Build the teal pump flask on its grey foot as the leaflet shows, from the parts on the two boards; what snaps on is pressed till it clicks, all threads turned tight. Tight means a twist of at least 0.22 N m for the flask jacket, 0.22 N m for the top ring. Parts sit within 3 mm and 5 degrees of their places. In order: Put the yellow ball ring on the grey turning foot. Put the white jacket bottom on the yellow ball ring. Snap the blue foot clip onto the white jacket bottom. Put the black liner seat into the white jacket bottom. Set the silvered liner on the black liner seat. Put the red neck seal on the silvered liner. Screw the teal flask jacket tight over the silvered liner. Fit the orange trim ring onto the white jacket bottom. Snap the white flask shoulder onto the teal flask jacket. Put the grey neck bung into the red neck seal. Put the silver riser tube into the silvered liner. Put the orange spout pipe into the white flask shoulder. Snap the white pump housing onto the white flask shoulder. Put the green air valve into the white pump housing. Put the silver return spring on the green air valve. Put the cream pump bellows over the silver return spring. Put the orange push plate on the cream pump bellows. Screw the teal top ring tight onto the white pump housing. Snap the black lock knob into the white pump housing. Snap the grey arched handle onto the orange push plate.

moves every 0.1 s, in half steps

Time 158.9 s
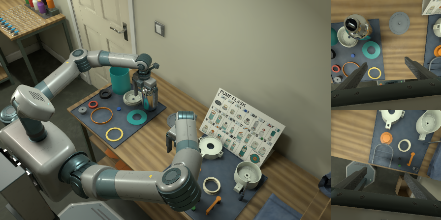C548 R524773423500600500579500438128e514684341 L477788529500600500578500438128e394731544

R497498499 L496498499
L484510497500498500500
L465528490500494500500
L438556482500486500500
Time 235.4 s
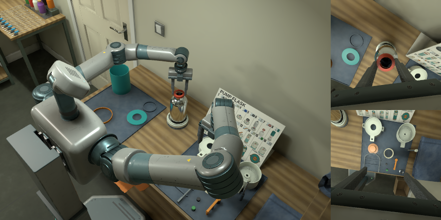C548 R556756423500600500573500432128e539666342 L525789545500600500600500491060e439725553

L497520499
L496524499
L496532499
L496528501
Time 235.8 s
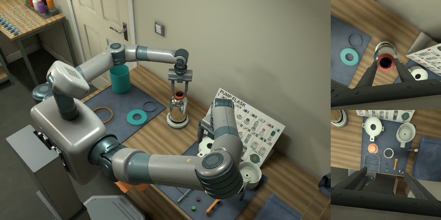C548 R556756422500600500573500432128e539666342 L525791544501600500600499491060e440726553

hold
hold
hold
L494524502
L496530501
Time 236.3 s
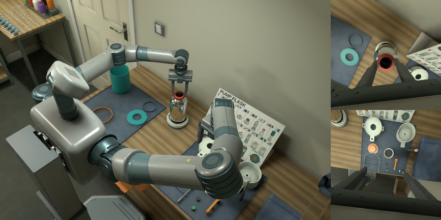C548 R556756422500600500573500432128e539666342 L525791544500600500600500491060e440727553

L496532501
hold
hold
hold
L494536502
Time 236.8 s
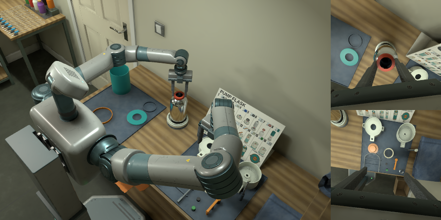C548 R556756422500600500573500432128e539666343 L525792544501600500600499491060e440727553

L494540502
L494546502
L494548502
L494548502
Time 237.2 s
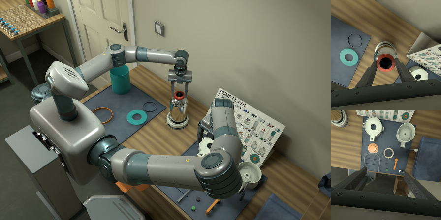C548 R556756422500600500573500432128e539666343 L525793544501600500600499491061e440728553

L494544502499500503500
hold
L494540502
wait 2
L496518499
L496500499
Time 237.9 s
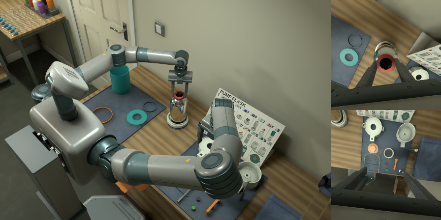C548 R556756422500600500573500432128e539666343 L525793544500600500600500491060e440728552

L497496499e498490501
Re500500500 L496494499499500498514e500492500
L495496497
hold
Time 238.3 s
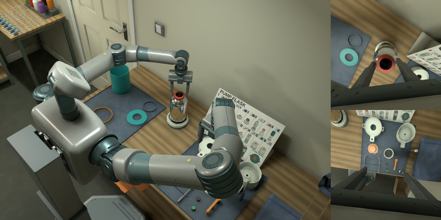C548 R556756423500600500573500432128e539666342 L525793544500600500600500491074e440727553

L495496497
L496494499
L498474501
L494452502
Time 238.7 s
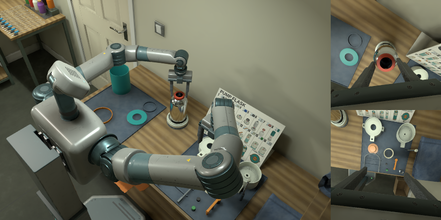C548 R556756423500600500573500432128e539666342 L525792544501600500600499491074e439726553

L478434515
L453430531
L420444558
L393464579e403480559
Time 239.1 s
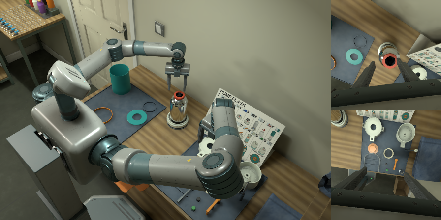C548 R556756422500600500573500432128e539666342 L520782548501600500600499491074e434721557

Re504500505 L372484594
L361498600499500503503
L359506600
L359514600
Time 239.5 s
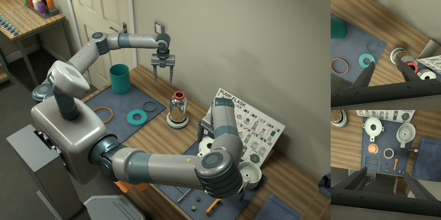C548 R556755423500600500573500432128e539666342 L502780562501600500600499491077e413720568

L362518602
L362522602501500502506
L360524602
L360526602500500500510
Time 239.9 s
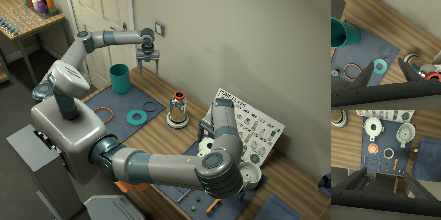C548 R556756423500600500573500432128e539666342 L477783581501600500600499491083e392723574

L360528602e383516513
L361530600e387512506
L363532599501500502500e400510502
L365532598e407512497
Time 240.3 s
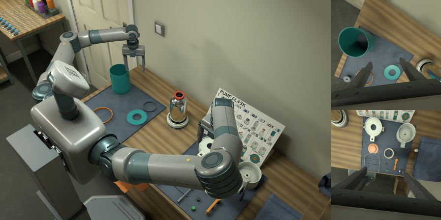C548 R556756423500600500573500432128e539666342 L455788597501600499600499491093e372725576

L365534598e412514494
L368532595e422514493
L385530582e434512491
L409524564
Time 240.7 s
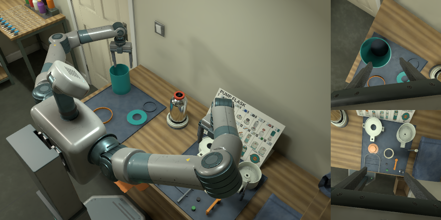C548 R556756423500600500573500432128e539666342 L434794613500600499600500491093e358728574

L443514541
L470506520
hold
hold
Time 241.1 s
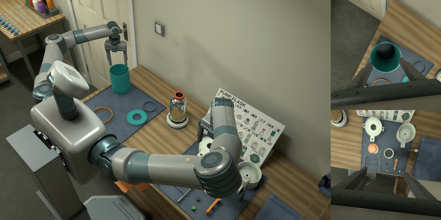C548 R556756423500600500573500432128e539666342 L427796618500600499600500491093e354728574

hold
hold
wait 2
L501498496
hold
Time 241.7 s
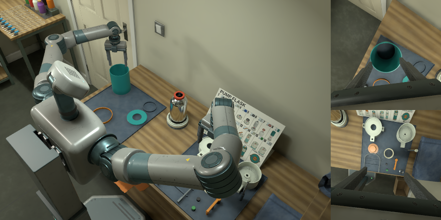C548 R556756423500600500573500432128e539666342 L427796618500600500600500491093e354728574

hold
hold
L499498498
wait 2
L500514500
L499530504
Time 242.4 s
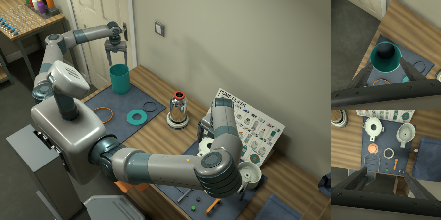C548 R556756423500600500573500432128e539666342 L427796618500600500600500491093e354728574

L499544504
L499548504
L498548501
L500544500
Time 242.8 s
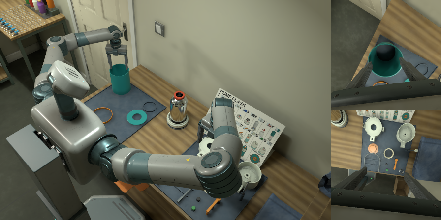C548 R556756423500600500573500432128e539666342 L427804619500600499600500491093e355732574

L499530498
L499516498502500499520
L497504499
hold
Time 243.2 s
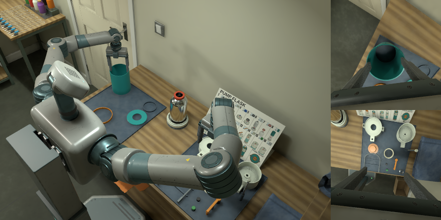C548 R556756423500600500573500432128e539666342 L427808619500600500600500491103e355733574

L497500499
hold
L499500498
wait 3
L499476498
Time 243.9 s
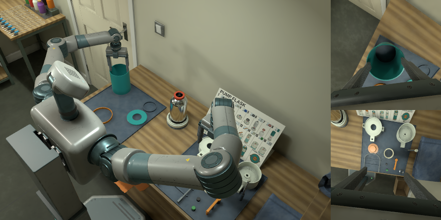C548 R556756423500600500573500432128e539666342 L427808619500600500600500491104e355734574

L501448496
L514408490500498500500e507460502
L526380477500492500500
L548366460500486500500
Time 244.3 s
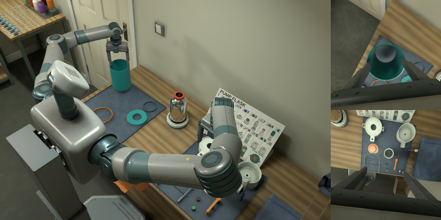C548 R556756423500600500573500432128e539666342 L430794617500600500600500493104e355729574

L568366443500480500500
L586374432500476500500
L596384424500472500500e580448507
L602394418500470500500e585446503
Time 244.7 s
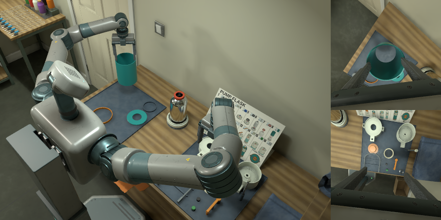C548 R556756423500600500573500432128e539666342 L442777608500600500600500505104e364721575

L607400414500468500500
L611406411502468499500
L614414408502466499500
L616418408500466500500
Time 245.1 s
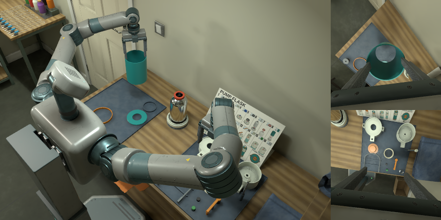C548 R556756423500600500573500432128e539666342 L460762594500600500597500523104e379713575

L620424406500466500500e612434476
L620428406500464500500e616428468
L621432404500464500500e620432461
L620438402499464498500e622448456
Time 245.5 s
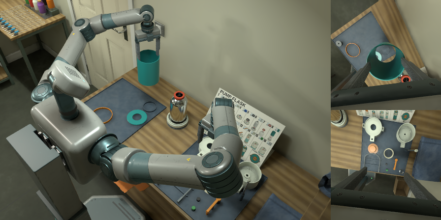C548 R556756423500600500573500432128e539666342 L479750580499600500591501542104e397702570

L622442401501464497500e626456448
L624450401502462499500e630462439
L625458398502462499500e633466429
L624470401500464500500e631474424
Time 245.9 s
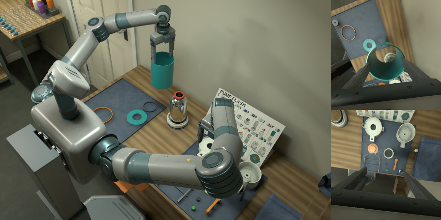C548 R556756423500600500573500432128e539666342 L500742564499600500580501560104e418695561

L617486405499466498500e623486424
L595508422499472498500
L566528444501478497500
L537528470
